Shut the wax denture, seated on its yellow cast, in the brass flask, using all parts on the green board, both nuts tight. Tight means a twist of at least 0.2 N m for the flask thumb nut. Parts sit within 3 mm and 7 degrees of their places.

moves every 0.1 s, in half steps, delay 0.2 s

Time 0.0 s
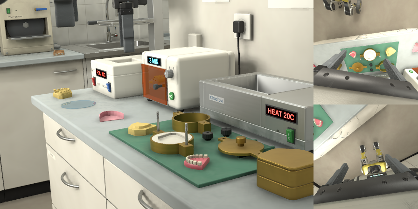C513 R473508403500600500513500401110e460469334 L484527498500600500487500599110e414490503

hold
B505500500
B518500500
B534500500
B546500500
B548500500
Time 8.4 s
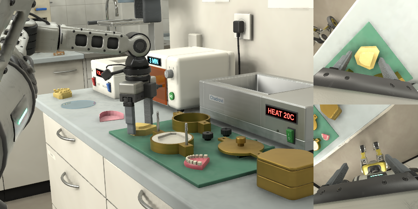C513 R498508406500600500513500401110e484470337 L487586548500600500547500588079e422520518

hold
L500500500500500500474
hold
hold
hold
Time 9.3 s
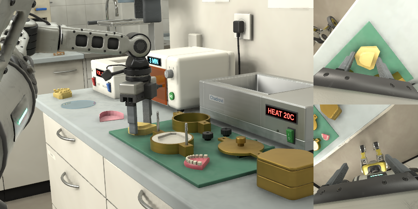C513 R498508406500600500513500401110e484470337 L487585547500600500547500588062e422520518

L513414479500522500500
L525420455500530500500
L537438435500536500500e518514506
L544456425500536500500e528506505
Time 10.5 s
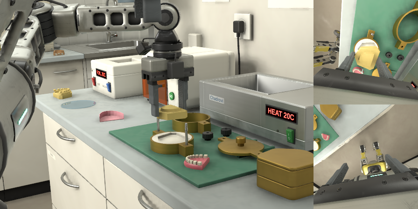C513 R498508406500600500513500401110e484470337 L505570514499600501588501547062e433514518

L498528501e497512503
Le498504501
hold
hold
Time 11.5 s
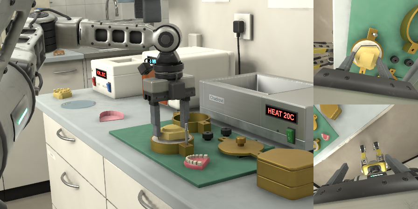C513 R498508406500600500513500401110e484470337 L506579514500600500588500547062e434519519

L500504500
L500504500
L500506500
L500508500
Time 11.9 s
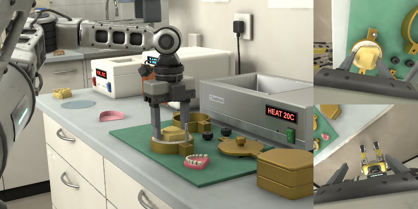C513 R498508406500600500513500401110e484470337 L506580515500600500588500547062e434519519

L500506500
hold
hold
hold
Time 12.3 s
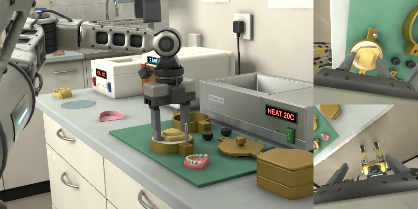C513 R498508406500600500513500401110e484469337 L506582515500600500588500547062e434519519

hold
L499502498500500500512
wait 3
L500492500
L500476500
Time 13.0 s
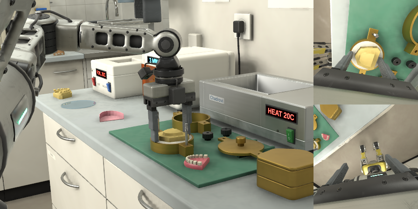C513 R498508406500600500513500401110e484469337 L506582514500600500588500547074e434520519

L505456493500508500500
L509438480500520500500
L517446455500538500500
L528474424500558500500
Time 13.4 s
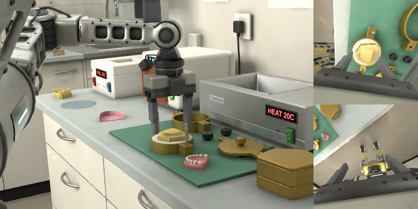C513 R498508406500600500513500401110e484470337 L506575513500600500590500543074e434518519

L537502407500570500500
L539518403500574500500
L534532412499570498500
L526546431499560498500
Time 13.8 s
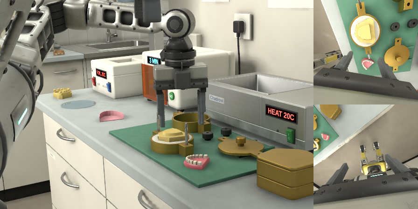C513 R498508406500600500513500401110e484469337 L513571497500600500600500501074e442507515

L517548458499542498500
L507540484
L502526496
L500512500500500500500
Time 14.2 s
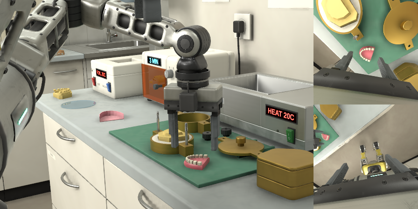C513 R498508406500600500513500401110e484469337 L517580485500600500593500464074e453504511

hold
hold
hold
hold
L501508502
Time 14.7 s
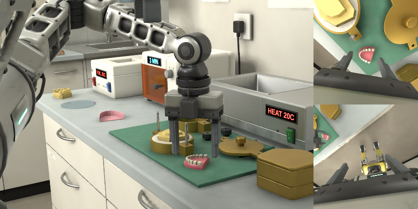C513 R498508406500600500513500401110e484469337 L517582484500600500593500464074e455504511

L501518502500502500500
L498524501
L498522501
L500514500
L500506500
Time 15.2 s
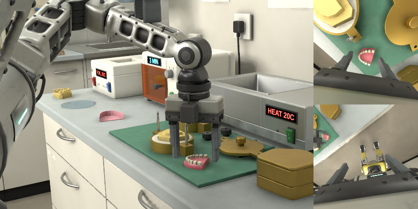C513 R498508406500600500513500401110e484470337 L517586485500600500593500463074e456505512

L500502500
L500502500
hold
hold
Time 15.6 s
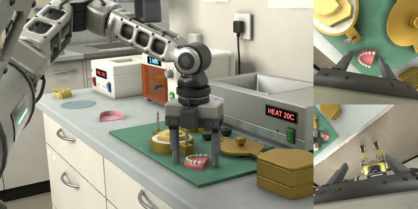C513 R498508406500600500513500401110e484470337 L517587485500600500593500463074e456506512

hold
L500500500500500500468
hold
hold
hold
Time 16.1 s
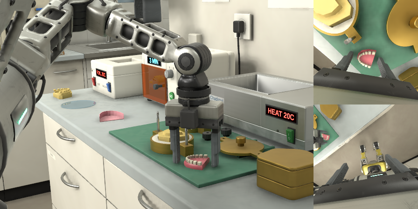C513 R498508406500600500513500401110e484470337 L518587485500600500593500463057e456506512

L500492500
L500478500
L498454501500494500500
L498426504500482500500
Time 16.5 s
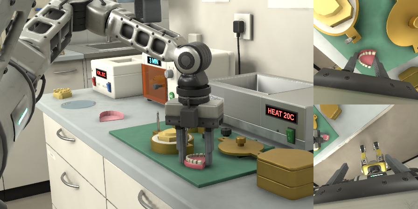C513 R498508406500600500513500401110e484470337 L517585485500600500593500463046e455505512

L494412518500468500500
L485412538500456500500
L475430560498450501500
L467454579498448501500
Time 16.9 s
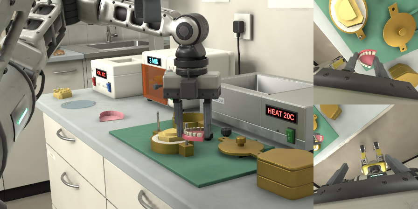C513 R498508406500600500513500401110e484469337 L517571487501600500598500479046e451502511

L465484589501446502500
L465514592501446502500
L470540577501450502500
L479560553501456502500
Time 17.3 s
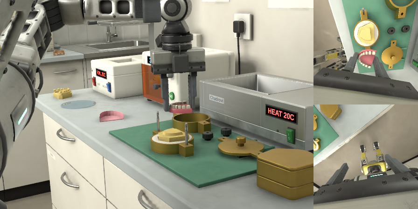C513 R498508406500600500513500401110e484470337 L510563504500600499598500518046e439506515

L487562531503466500500
L495546512502480499500
L500526503
L500510500
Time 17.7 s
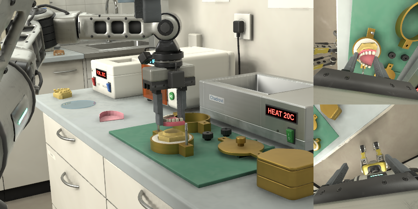C513 R498508406500600500513500401110e484470337 L506574514500600500589500546046e434517519

hold
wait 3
L500502500
L500506500500498500500
L500508500
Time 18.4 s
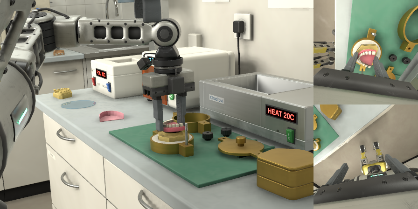C513 R498508406500600500513500401110e484469337 L506576515500600500588500547046e433519519

L500510500
L500512500
L500510500
L500506500
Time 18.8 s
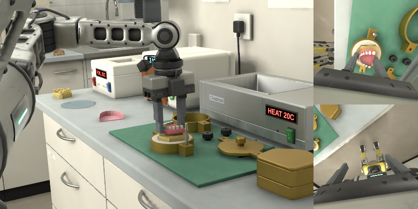C513 R498508406500600500513500401110e484469337 L506578515500600500588500548046e433519519

hold
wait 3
L500502500500500500540
L500502500500500500540
L500502500500500500540
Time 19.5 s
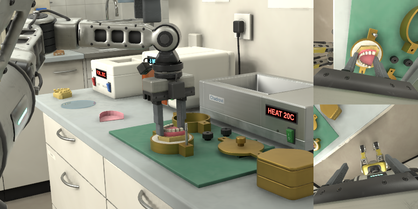C513 R498508406500600500513500401110e484469337 L506579515500600500588500548046e434519519

L500500500500500500529
hold
hold
L500492500
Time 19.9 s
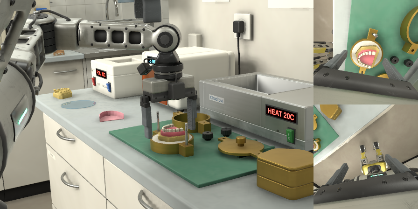C513 R498508406500600500513500401110e484470337 L506579515500600500588500548110e434519519

L501478502
L504458515
L513440534
L520440559
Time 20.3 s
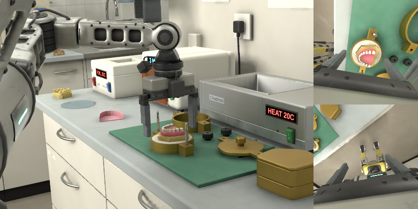C513 R498508406500600500513500401110e484470337 L506577515500600500588500548110e434519519

L528454578
L534474591
L537490597500502500500
L537510597
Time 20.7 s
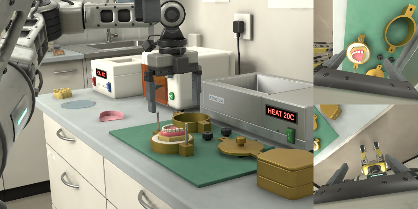C513 R498508406500600500513500401110e484469337 L510566526500600500588500548110e438511517

L534526594
L528544581
L521560560
L512560537
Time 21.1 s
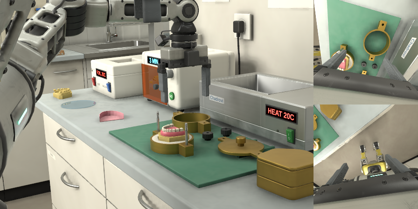C513 R498508406500600500513500401110e484469337 L517567546500600499588501547110e453509514

L506544516
L501524504
hold
hold
